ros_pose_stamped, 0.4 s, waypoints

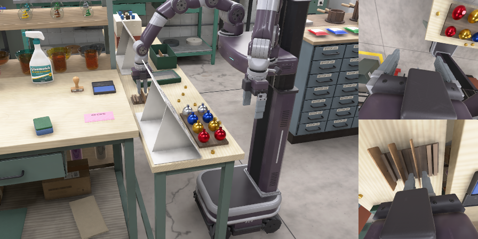R 541 -120 41, 0 0 -100, 100 3 0, 22. L 239 500 225, 0 0 -100, 0 -100 0, 94. Base. Camera 808 1577 841, -23 -84 -49, -97 25 2
right_pose: {position: {x: 0.5411, y: -0.1197, z: 0.0411}, orientation: {x: -0.697, y: -0.717, z: 0.003, w: 0.001}}
right_gripper: {position: 0.0216}
left_pose: {position: {x: 0.2392, y: 0.4997, z: 0.2250}, orientation: {x: 1.000, y: 0.000, z: -0.001, w: 0.001}}
left_gripper: {position: 0.0940}
base: {forward: 0.0000, left: 0.0000, turn_left: 0.000}

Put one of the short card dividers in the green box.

right_pose: {position: {x: 0.5411, y: -0.1196, z: 0.0405}, orientation: {x: -0.697, y: -0.717, z: 0.003, w: 0.000}}
right_gripper: {position: 0.0000}
left_pose: {position: {x: 0.2392, y: 0.4999, z: 0.2248}, orientation: {x: 1.000, y: 0.000, z: 0.000, w: 0.000}}
base: {forward: -0.0001, left: 0.0000, turn_left: 0.000}
